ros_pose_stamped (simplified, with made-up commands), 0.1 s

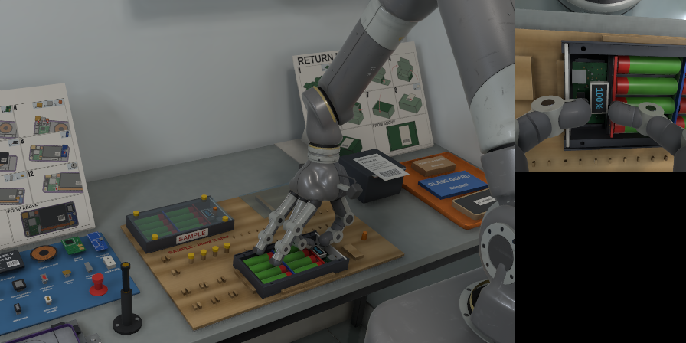R 517 -39 37, -21 9 -97, -2 100 10, 15, tips 0 -21 158, 30 115 164, 0 18 160, -30 113 166. Camera -261 594 720, 75 -47 -47, -49 -87 7
pose: {position: {x: 0.5170, y: -0.0391, z: 0.0373}, orientation: {x: 0.015, y: -0.993, z: -0.047, w: 0.103}}
gripper: {position: 0.0148}
thumb: {thumb_x: 0.0000, thumb_y: -0.0206, thumb_z: 0.1576}
index: {index_x: 0.0303, index_y: 0.1149, index_z: 0.1642}
middle: {middle_x: 0.0000, middle_y: 0.0175, middle_z: 0.1601}
ring: {ring_x: -0.0303, ring_y: 0.1132, ring_z: 0.1660}

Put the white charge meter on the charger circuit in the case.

pose: {position: {x: 0.5171, y: -0.0391, z: 0.0472}, orientation: {x: 0.015, y: -0.993, z: -0.048, w: 0.103}}
gripper: {position: 0.0165}
thumb: {thumb_x: 0.0000, thumb_y: -0.0216, thumb_z: 0.1576}
index: {index_x: 0.0303, index_y: 0.1169, index_z: 0.1632}
middle: {middle_x: 0.0000, middle_y: 0.0177, middle_z: 0.1600}
ring: {ring_x: -0.0303, ring_y: 0.1162, ring_z: 0.1640}
